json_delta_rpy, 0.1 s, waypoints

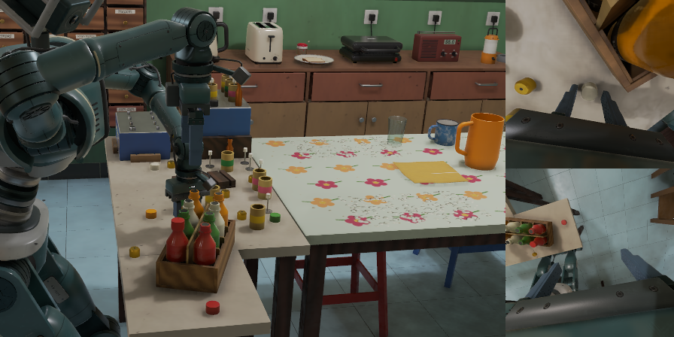R 306 -371 428, 0 0 -100, 0 -100 0, 110. L 368 189 25, -1 0 -100, -93 -36 1, 44. Base. Camera 157 -1558 838, 20 91 -35, 98 -20 5

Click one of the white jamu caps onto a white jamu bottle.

{"right": {"position": {"x": 0.2, "y": -0.2, "z": 0.3}}, "left": {"position": {"x": 0.7, "y": -0.3, "z": -7.8}, "rotation": {"roll": 0.0, "pitch": -0.2, "yaw": 0.0}}, "base": {"forward": 0.5, "left": 0.0, "turn_left": 0.0}}
